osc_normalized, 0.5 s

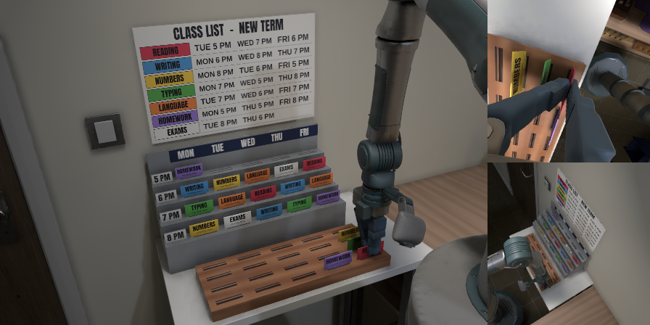R 441 -185 24, -1 0 -100, -99 16 1, 1. Camera -75 431 591, 81 -43 -39, -49 -87 -7

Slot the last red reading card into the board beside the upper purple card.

[0.035, 0.023, 0.276, 0.000, 0.000, 0.000, 1.00]
